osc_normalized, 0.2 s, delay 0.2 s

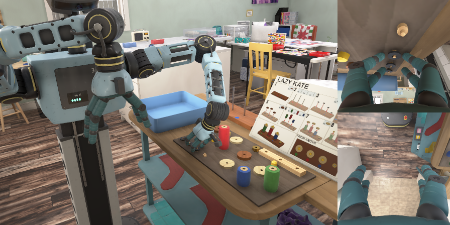R 508 -43 1154, 0 0 -100, 0 100 0, 112, tips 19 -66 131, 19 66 131, -19 66 131, -19 -66 131. L 238 376 853, -54 -7 -84, 13 -99 0, 35, tips 18 26 131, 19 -26 131, -19 -25 131, -19 26 131. Base. Camera 1049 -229 1408, -80 48 -37, 53 85 -5

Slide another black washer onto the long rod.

[0.000, 0.000, 0.000, 0.000, 0.000, 0.000, -1.00, 0.000, 0.000, 0.000, 0.000, 0.000, 0.000, 0.000, 0.000, 0.000, 0.000, 0.000, 0.000, 0.000, 0.000, 0.000, 0.000, 0.000, 0.000, 0.61, 0.000, -0.033, -0.006, 0.000, 0.042, -0.006, 0.000, 0.036, -0.006, 0.000, -0.046, -0.006, 0.000, 0.000, 0.000]
